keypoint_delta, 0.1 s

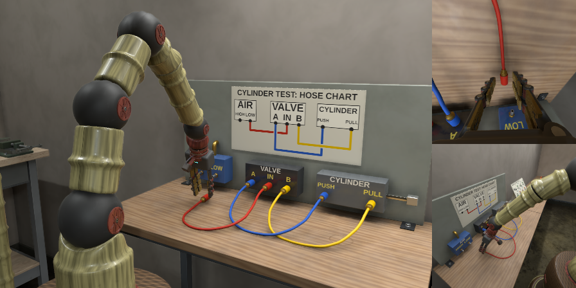R -49 462 1350, 6 92 39, -88 -13 46, 42. Base. Camera 513, 0 21 98, 100 1 0

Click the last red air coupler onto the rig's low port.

R502519509501500500501500500 B500500500
